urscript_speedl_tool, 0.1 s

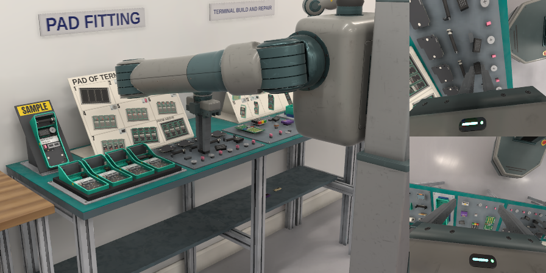R 377 357 1841, 0 100 0, -72 0 -70, 128. L -11 547 1648, 0 100 0, 61 0 -79, 19. Base. Camera 572, 0 30 96, 100 1 0

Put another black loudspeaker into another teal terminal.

speedl(in_tool([0.000, 0.000, 0.000, 0.00, 0.00, 0.00]), a=5) # right
rq_move(0) # right
speedl(in_tool([-0.006, 0.007, -0.060, 0.04, -0.05, 0.00]), a=5) # left
rq_move(224) # left
set_base([0.000, 0.000, 0.00])
